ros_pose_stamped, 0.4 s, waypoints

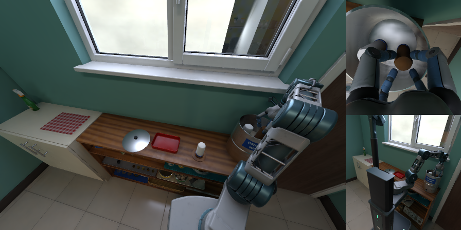R 522 -319 261, 0 0 -100, -65 -76 0, 53, tips 0 -36 157, 36 0 157, 0 36 157, -36 0 157. Base. Camera 23 173 768, 73 8 -67, 11 -99 0
pose: {position: {x: 0.5221, y: -0.3186, z: 0.2613}, orientation: {x: -0.938, y: 0.347, z: -0.001, w: 0.000}}
gripper: {position: 0.0533}
thumb: {thumb_x: 0.0000, thumb_y: -0.0361, thumb_z: 0.1575}
index: {index_x: 0.0360, index_y: 0.0000, index_z: 0.1571}
middle: {middle_x: 0.0000, middle_y: 0.0363, middle_z: 0.1569}
ring: {ring_x: -0.0359, ring_y: 0.0000, ring_z: 0.1573}
base: {forward: 0.0000, left: 0.0000, turn_left: 0.000}

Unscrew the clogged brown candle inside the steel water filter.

pose: {position: {x: 0.5218, y: -0.3189, z: 0.2551}, orientation: {x: -0.815, y: 0.579, z: -0.001, w: 0.001}}
gripper: {position: 0.0453}
thumb: {thumb_x: 0.0000, thumb_y: -0.0311, thumb_z: 0.1575}
index: {index_x: 0.0320, index_y: 0.0000, index_z: 0.1572}
middle: {middle_x: 0.0000, middle_y: 0.0323, middle_z: 0.1569}
ring: {ring_x: -0.0309, ring_y: 0.0000, ring_z: 0.1573}
base: {forward: 0.0002, left: 0.0000, turn_left: 0.000}
